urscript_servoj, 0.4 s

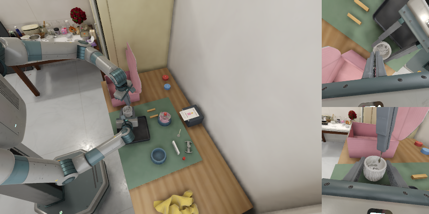R joints 12 -6 -13 85 -119 67 -73, 581 130 53, 23 91 -34, 97 -24 1, 65. L joints 61 31 -76 104 58 -93 22, 594 138 110, 13 3 -99, -72 -69 -12, 3. Torso joints 823. Base. Camera 488 -554 989, 27 54 -80, 92 -38 6
servoj([0.2093, -0.1100, -0.2210, 1.4791, -2.0692, 1.1765, -1.2755]) # right
rq_move(126) # right
servoj([1.0602, 0.5392, -1.3225, 1.8140, 1.0067, -1.6289, 0.3854]) # left
rq_move(248) # left
set_torso([0.823])
set_base([0.000, 0.000, 0.0000])

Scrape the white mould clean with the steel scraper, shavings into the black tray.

servoj([0.2069, -0.1065, -0.2238, 1.4729, -2.0796, 1.1832, -1.2672]) # right
rq_move(144) # right
servoj([1.0399, 0.5374, -1.3306, 1.8201, 0.9570, -1.6500, 0.4831]) # left
rq_move(255) # left
set_base([0.000, 0.000, 0.0001])
